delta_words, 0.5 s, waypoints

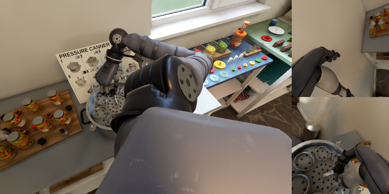R -147 492 375, 1 100 -2, -59 -1 -81, 17, tips 15 30 124, 24 63 125, 6 63 125, -10 43 56, -22 42 51. L -424 246 -274, 0 100 0, 88 0 -47, 96, tips 15 12 123, 21 -106 124, 4 -106 125, -13 -107 122, -28 -104 102. Base. Head -78 55. Camera 726, 0 82 57, 100 0 0

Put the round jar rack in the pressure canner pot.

R down 77 near 1 tipaway 0 close 15t504524491i497487495m500488495r500500500l500500500 L near 1t500500500 B500500500
